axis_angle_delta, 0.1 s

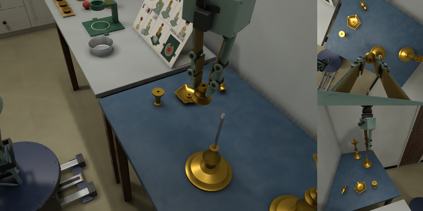R 567 676 301, 0 0 -100, 93 38 0, 32. Camera 970 332 730, -63 34 -70, 46 89 2

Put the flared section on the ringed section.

position: 3.9 0.6 2.6; rotation: -0.04 -0.98 -0.19 0.1; gripper: 2.2
